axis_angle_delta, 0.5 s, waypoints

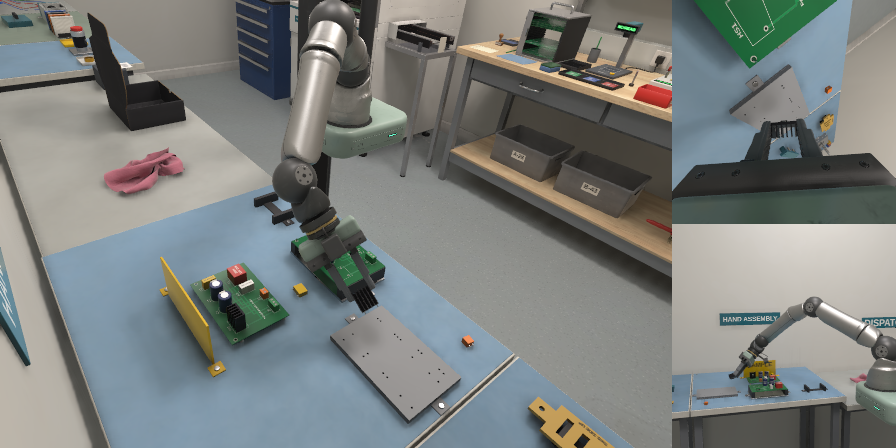R 615 -448 946, 65 19 -74, 28 84 47, 33. Base. Camera 989 -850 1485, -60 54 -59, 62 78 7

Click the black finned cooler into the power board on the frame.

position: -5.5 2.4 1.5; rotation: 0.60 0.66 -0.45 52.1; gripper: 0.0
base: 0.0 0.0 0.0
